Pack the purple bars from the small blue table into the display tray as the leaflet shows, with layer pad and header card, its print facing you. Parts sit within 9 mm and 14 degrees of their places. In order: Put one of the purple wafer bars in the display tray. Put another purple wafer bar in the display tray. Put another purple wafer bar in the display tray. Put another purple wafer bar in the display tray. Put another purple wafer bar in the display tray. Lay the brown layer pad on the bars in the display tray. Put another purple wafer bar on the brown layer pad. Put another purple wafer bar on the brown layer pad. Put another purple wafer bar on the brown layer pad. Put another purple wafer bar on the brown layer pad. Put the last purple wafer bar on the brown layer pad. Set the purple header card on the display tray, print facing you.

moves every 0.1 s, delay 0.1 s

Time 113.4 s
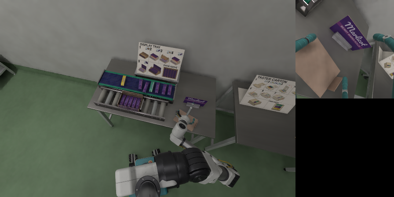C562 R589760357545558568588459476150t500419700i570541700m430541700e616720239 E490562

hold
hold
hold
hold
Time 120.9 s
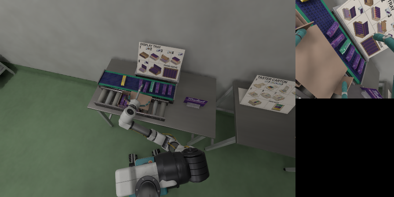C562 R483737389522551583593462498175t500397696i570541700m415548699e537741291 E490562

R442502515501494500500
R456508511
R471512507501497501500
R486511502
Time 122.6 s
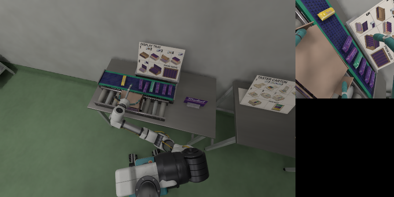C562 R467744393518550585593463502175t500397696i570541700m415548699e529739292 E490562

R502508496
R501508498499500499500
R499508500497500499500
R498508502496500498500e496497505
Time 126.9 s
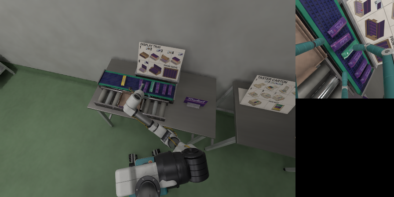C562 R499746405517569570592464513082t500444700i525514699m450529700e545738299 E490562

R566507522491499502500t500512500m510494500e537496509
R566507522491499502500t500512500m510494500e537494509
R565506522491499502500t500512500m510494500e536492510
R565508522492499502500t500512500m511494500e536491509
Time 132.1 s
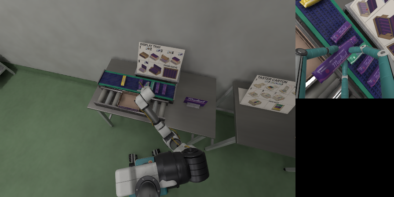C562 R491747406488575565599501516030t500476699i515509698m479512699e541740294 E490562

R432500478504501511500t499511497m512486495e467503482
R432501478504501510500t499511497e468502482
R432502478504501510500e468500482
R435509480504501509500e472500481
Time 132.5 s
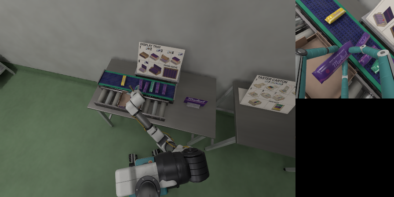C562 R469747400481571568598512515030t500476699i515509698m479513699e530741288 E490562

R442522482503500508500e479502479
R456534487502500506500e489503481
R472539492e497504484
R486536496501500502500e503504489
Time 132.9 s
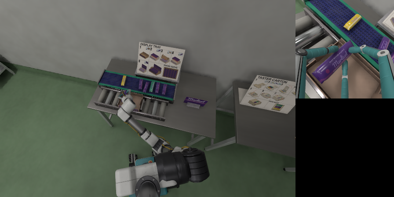C562 R453756396476567570597519515030t500476699i515509698m479513699e525742282 E490562

R494529497e505504493
R498519498
hold
hold
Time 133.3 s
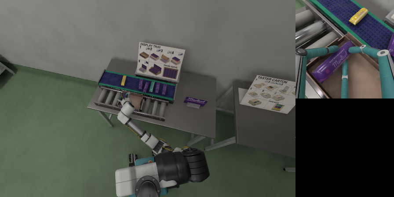C562 R452764396476567570597520515030t500476699i515509698m479513699e527742280 E490562

R499500499
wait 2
Rt499508498i500499500m509489496
R499498499t500503499m503496499
Rt500499500i501500500m499500500
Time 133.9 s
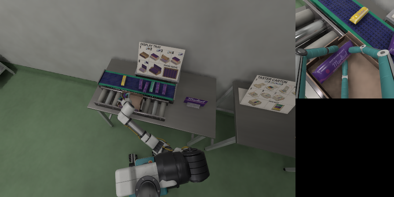C562 R452764396475567570597520515031t500476699i515509698m479513699e527742280 E490562

Rt500499500i501501500m499501500
R500498499t500499500i502502500m498501500
Rt500499500i502502500
Rt500499500
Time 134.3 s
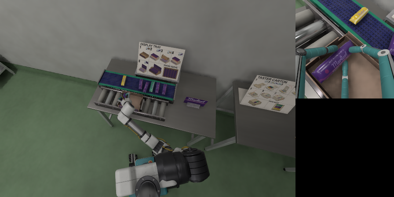C562 R452764396475567570597520515034t500474699i516509698m478514700e527742280 E490562

Rm499500500
Rt500501500
R500497499t500500499i501500500m498501500
R502487498500500497500t500500499
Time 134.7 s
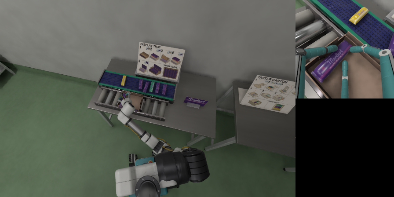C562 R452764396475567570597520515036t500474699i517511698m477514700e527742280 E490562

R506474499499499495500t500499500
R516461501498498491500t500499501i504503501
R528456505497498488500t500499501i505503501e499491526
R542464511497499486500t500499501i505503501m500499500e509492528
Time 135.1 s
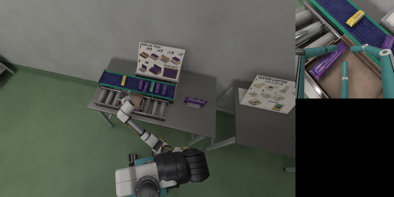C562 R457754396480570569598512516041t500473699i521513699m475515700e525741284 E490562

R554478516497499486500e519494527
R562492519497500487500e526497523
R565497522497500487500e530498521
R566501522498500487500i501500500e532498519
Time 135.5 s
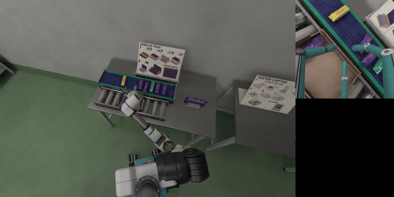C562 R476750402490574566599498517043t500472700i524514699m475514700e533740292 E490562

R566501523498500488500e533497519
R566501522498500488500e534496518
R565502522498500488500e534495517
R565501522498500488500e535493517
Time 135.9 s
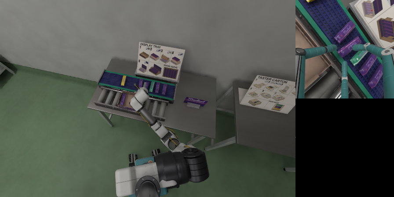C562 R498751409500576565597485517044t500472700i524514699m475514700e543739297 E490562

R565502522498500488500e535493516
R566503523498500488500e535492514
R565507522498500489500e535493511
R565511522499500491500e536493507
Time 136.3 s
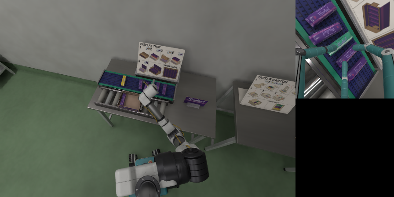C562 R520752417510577563595473518044t500472700i524514699m475514700e555737302 E490562

R562517521499500494500e536495502
R557521518e533496498
R548521515e528497497
R531514509
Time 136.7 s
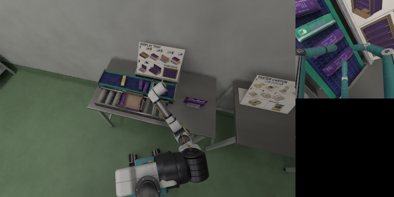C562 R539759423514577562593468518044t500472700i524514699m475514700e565735302 E490562

hold
R504501500
R500499499
hold
hold
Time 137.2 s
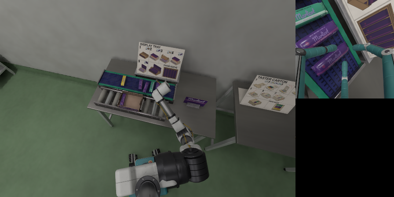C562 R543761425514577562593468518044t500472700i524514699m475514700e567735301 E490562

R500506500
R501517501
R502525502500501500500
R502526503
R501519502
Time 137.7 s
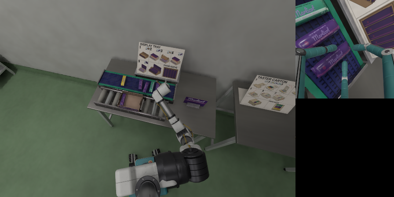C562 R544767425514577562593468518044t500472700i524514699m475514700e566736300 E490562

hold
hold
hold
hold
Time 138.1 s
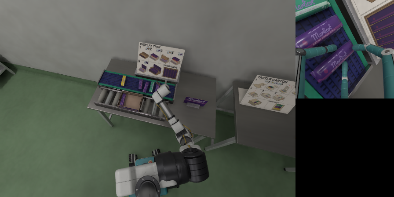C562 R544771426515577562593468518044t500472700i524514699m475514700e566736299 E490562

Rt500504500i498499500m503498500
Rt500505500i496498500m505498500
Rt500505500m505498500
Rt500500499i497498501m500499500
Rt500502499i501500500m501498499
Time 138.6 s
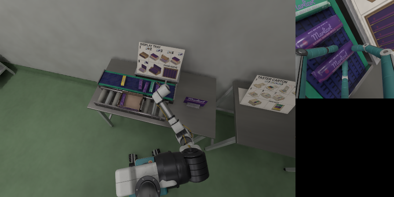C562 R544771426515577562593468518037t500476700i521512699m478514700e566736299 E490562

Rt500506499i496497499m507495498
Rt500511498i490495497m513493496
Rt500512497i487493496m516490495
Ri491495497m514488495
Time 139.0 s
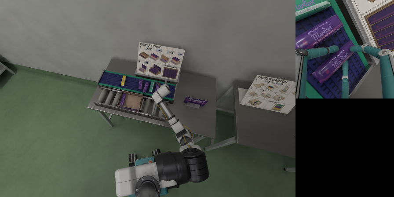C562 R544771426515577562593468518032t500477699i517510698m479515700e566736299 E490562

Rm514487495
R500497499t500507498i498499499m509489496
R500487499i498499500m508489497
R499474499m509488496e504495508
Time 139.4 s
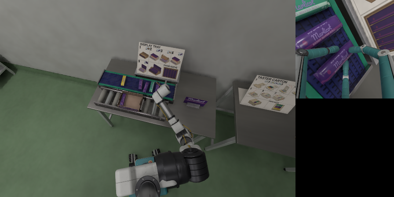C562 R544770426515577562593468518030t500478699i515509697m480515699e566736299 E490562

R498456499i499500500e503491514
R494444496500500498500e500489518
R481443490499500496500e489490520
R465451481498500492500e478492520
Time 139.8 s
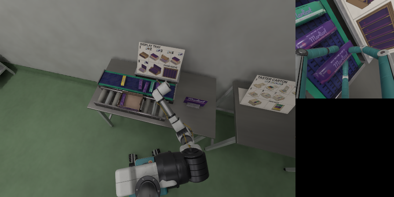C562 R544757426515577562593468518030t500477699i515509698m480514699e566734304 E490562

R449468474497500489500t500509498i498499500m510487496e467495516
R439482469496501487500e460497512
R434493466496501486500e455498509
R432497465496501485500t500510497e453497507
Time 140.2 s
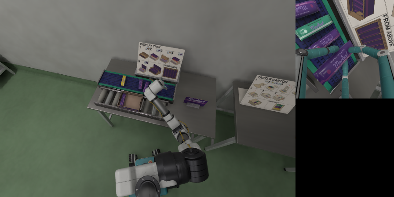C562 R528747417524577559589458519030t500477699i514508698m479513699e554732308 E490562

R432500464496500485500t500511497m510487495e451495506
R432499465496500485500m511486495e449493505
R433500465495500485500t500510497m510486495e446491503
R433500465495500485500e438490496
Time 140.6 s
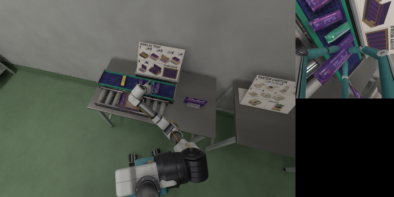C562 R508747406537574556580444521030t500477699i514508698m479513699e538731309 E490562

R433500465495500486500i498499499m511486495e434489491
R434503465496500486500t499511497e436487489
R440515467497500487500m512486495e447488488
R452529472497500489500
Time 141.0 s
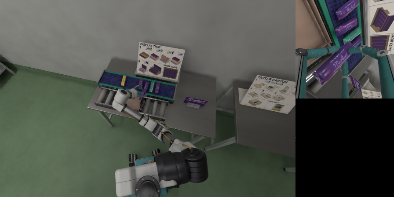C562 R488748395549570552570433524029t500477699i514508697m479513699e518727306 E490562

R471538481498500493500
R487539489
R497533495t499511497i500499500
R501524498
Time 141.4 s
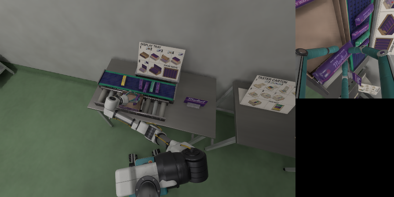C562 R479759389555567550564428525029t500477699i514508697m479513699e513727302 E490562

R501514499
hold
hold
hold
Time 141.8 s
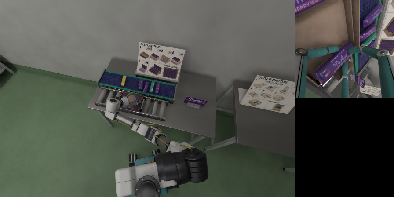C562 R479765389555567550565428525030t500477699i514508697m479513699e513728302 E490562

hold
R500498499t499508498i499500500m508490497
R499497499t500502499i499500500m502497499
Rt500499500i501500500m499500500
Rt500499500i502501500m499501500
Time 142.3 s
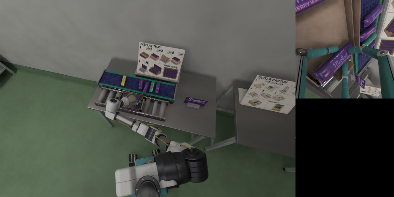C562 R479764389555567550565428525031t500476699i514508697m478513699e513728302 E490562

Rt500498500i503501500m499501500
Rt500498500i503502500m498501500
Ri502501500
R500499498i505503501m500499500
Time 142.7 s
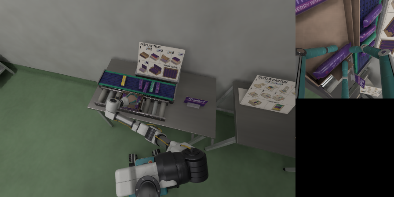C562 R479764389555567550565428525037t500473699i517510698m476515700e513728302 E490562

Ri505503501m501499500
Ri505503501
R498493499t500499500i504502501m499500500
R496483500501500503500
R497469504502500507500t500499500
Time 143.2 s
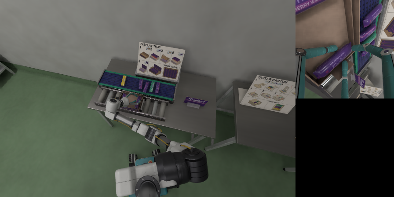C562 R479764389555567550565428525041t500473699i523513699m476514699e513728302 E490562

R501458509503500511500i501501500e508497511
R514458518503500515500
R531470527502499516500
R546484535502499517500
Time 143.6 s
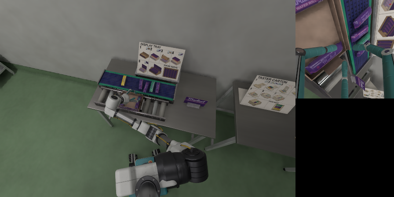C562 R480752393545572552574437524044t500472699i525514699m475514700e518728305 E490562

R554495538502498517500
R557499539502498517500e548510507
R557501539502498516500e548508506
R558501539502498516500e546505506
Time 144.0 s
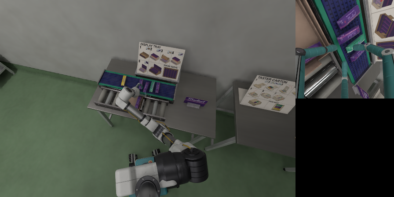C562 R496751406530579554584452524044t500472699i525514699m475514700e533731307 E490562

R557503539502498515500e544504505
R556507539502499514500e541502505
R554513538502499512500
R550519535501499508500
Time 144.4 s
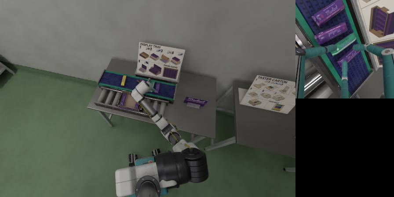C562 R513753419515582556591466525044t500472699i525514699m475514700e546732308 E490562

R543523530501499505500
R531521522
R517513512
hold
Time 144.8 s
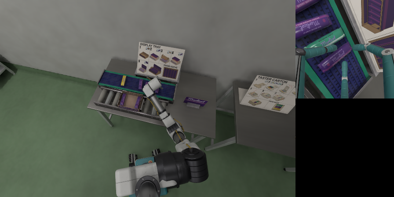C562 R526760428510582556592472526044t500472699i525514699m475514700e552732309 E490562

hold
hold
R501510501
R502521502500501500500
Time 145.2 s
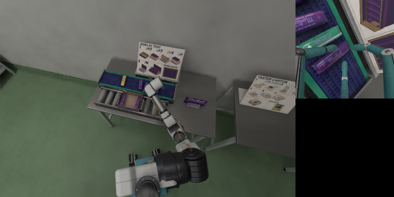C562 R527761429510582556592471526044t500472699i525514699m475514700e552732309 E490562

R503527503
R502524502e503501498
R501516501
hold
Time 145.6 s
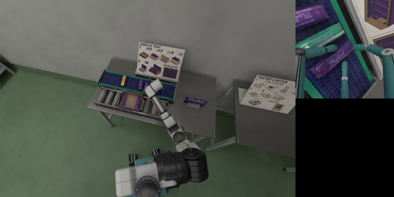C562 R528769431510582556593472525044t500472699i525514699m475514700e553733308 E490562

hold
hold
hold
Rt500502500i498499500m503499500
Rt500504500i496498500m504498500
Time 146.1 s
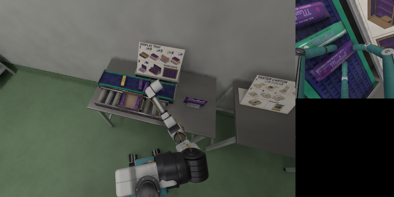C562 R528771431510582556593472525044t500472699i525514699m475514700e553733308 E490562

Rt500504500m504498500
Rt500499500i496498500m500499500
Rt500499500i496498500
Rt500503499i497498499m504497498
Rt500509498i493496498m510494497
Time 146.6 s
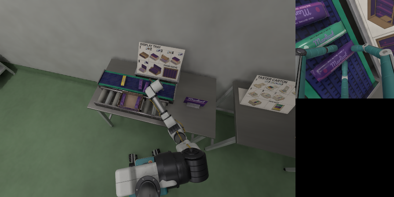C562 R528771431510582556593472525038t500473699i520512699m477513700e553733308 E490562

Ri493496497
Ri492495497m510494497
Ri493496498m509492497
R500498499
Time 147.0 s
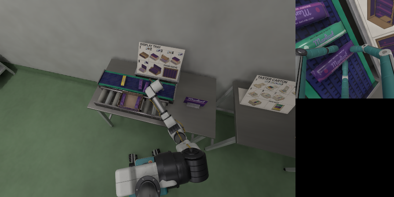C562 R528771431510582556593472525033t500476699i518510698m479513699e553733308 E490562

R500489499t500508498i494497499m510491497
R500478499t500509498i493497499m511490497
R499461499t500507498i497499500m509491497
R496449497t500508498i501501501m508490497
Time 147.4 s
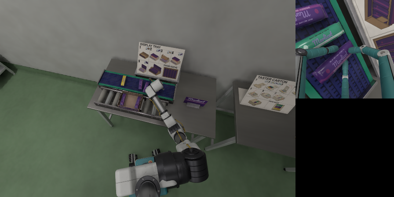C562 R528765431510582556593472525029t500476699i513508697m480513699e553732308 E490562

R487444492501501501500e493491513
R475447486502502503500m508489496e488494508
R461462477503502505500i499499500m508488496e482502498
R450478471504502507500e476508488
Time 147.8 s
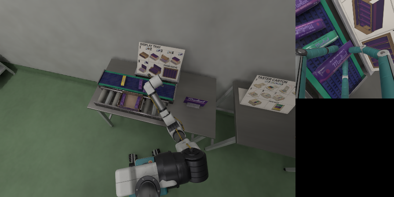C562 R522749427508581558594474523030t500476699i514509698m480513699e549730311 E490562

R444491467505502508500t500509498e473513480
R441497466505503508500m509488496e472514476
R440498466505503509500m510487496e472513474
R440499465505503509500t500510498e472512473
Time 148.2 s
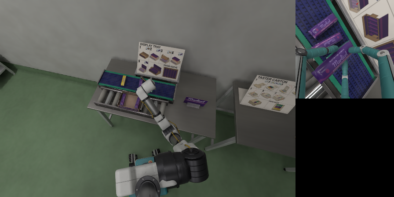C562 R503747417503579562596481520030t500476699i514509698m480512699e540735304 E490562

R440499465505502509500t500510497e473510473
R441500465505502508500m510486495e473509472
R441500466505502508500e473508472
R440500466505503509500e473507472
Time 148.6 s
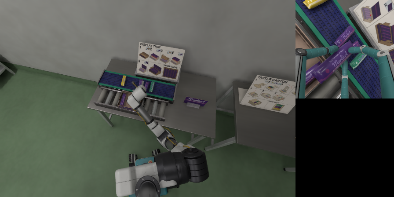C562 R486747408497575566598489517030t500476699i514509698m479512699e533737297 E490562

R440502465505503509500e474506472
R442506466505502509500t500511497e477505472
R450519471505502507500e485506472
R460532478504501506500m511486495e493507474
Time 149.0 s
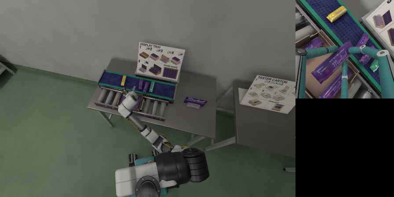C562 R466749397492571570599498513030t500476699i514509698m479512699e524740286 E490562

R474539486e500506480
R486538493e505505487
R494531497e506504493
R497523498e506503496
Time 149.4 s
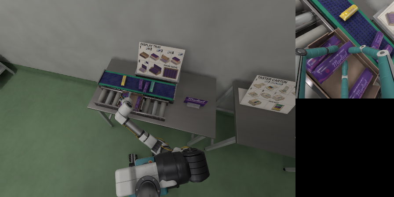C562 R459761394490569572599501512030t500476699i514509698m479512699e524742280 E490562

R499513498
R499506498
hold
hold
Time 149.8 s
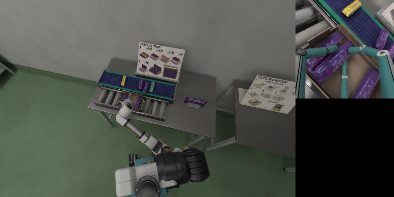C562 R459765394490569572599501513030t500476699i514509698m479512699e525742280 E490562

hold
R499498499t499508498i501500500m508490497
Rt500503499i501500500m503496499
R499497499t500499500m499500500
Rt500499500i501501500m499500500
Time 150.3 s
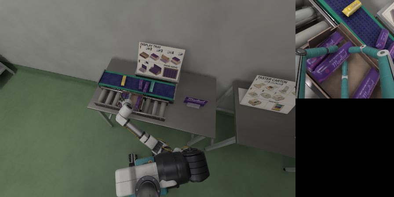C562 R459765394490569572599501513032t500475699i515509698m478513699e525742280 E490562

Rt500498500i502501500m499501500
Rm499500500
Ri501501500
Ri504502500
